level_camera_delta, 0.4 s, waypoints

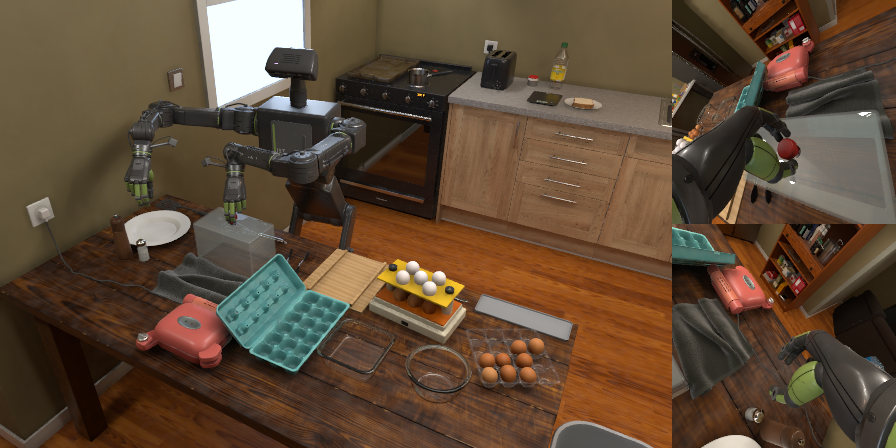R -626 857 1571, 0 100 0, -2 0 -100, 42, tips 15 18 125, 24 75 126, 7 75 126, -10 41 66, -22 40 59. L -360 950 1621, 0 100 0, -4 0 100, 36, tips 15 -21 124, 24 -72 125, 6 -73 125, -10 -40 66, -22 -39 60. Base. Camera 1910, 0 52 86, 100 -1 0

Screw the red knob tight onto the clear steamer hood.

R500500500t500500500r500500499l500500500 L500501500500504500491t501496500i500504500m500505500r500500500l500500500 B500500500
